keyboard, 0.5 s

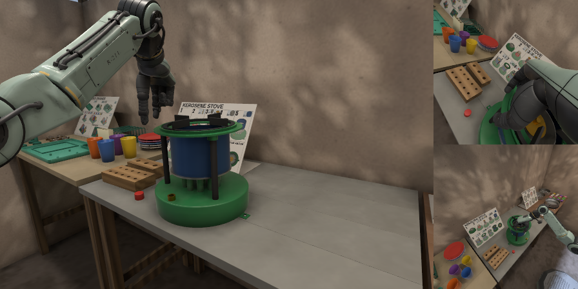R -187 84 680, -18 98 8, 17 -5 98, 35, tips 19 19 148, 20 92 150, 8 53 90, -14 48 80. Base. Camera 357, -1 25 97, 100 3 0

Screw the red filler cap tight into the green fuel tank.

> a50 f16 w28 k1 q15 l13
